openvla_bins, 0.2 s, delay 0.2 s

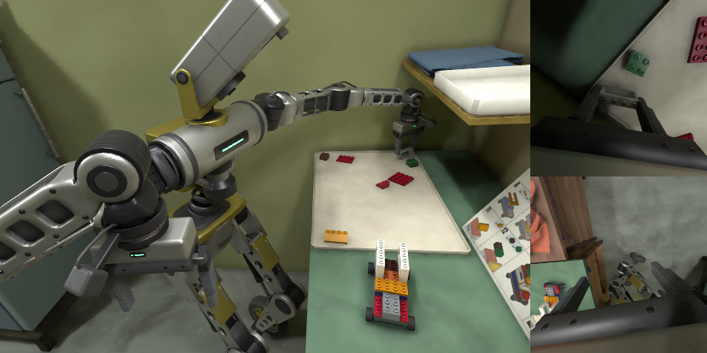R -133 168 413, 10 86 50, -99 8 7, 110. L 556 -107 1189, 10 85 51, -93 27 -26, 62. Base. Camera 609, -10 -86 -51

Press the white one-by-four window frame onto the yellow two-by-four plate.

128 128 128 128 128 128 255 116 133 103 129 136 132 122 128 128 128
